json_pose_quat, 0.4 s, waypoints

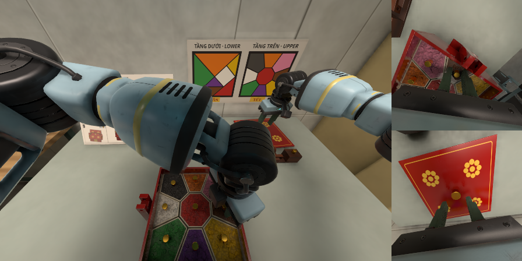R 706 -326 69, 16 2 -99, -12 99 0, 44. L 339 -74 95, 0 -1 -100, -92 -38 0, 23. Base. Head 0 41. Camera 219 0 450, 75 0 -66, 0 -100 0
{"right": {"position": [0.706, -0.326, 0.069], "rotation": [0.079, -0.061, 0.995, 0.005], "gripper": 0.044}, "left": {"position": [0.339, -0.074, 0.095], "rotation": [0.003, 0.832, -0.555, 0.002], "gripper": 0.023}, "base": [0.000, 0.000, 0.000], "head": [0.001, 0.724]}

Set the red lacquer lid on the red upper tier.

{"right": {"position": [0.706, -0.326, 0.027], "rotation": [0.079, -0.056, 0.995, 0.005]}, "left": {"position": [0.339, -0.074, 0.096]}}
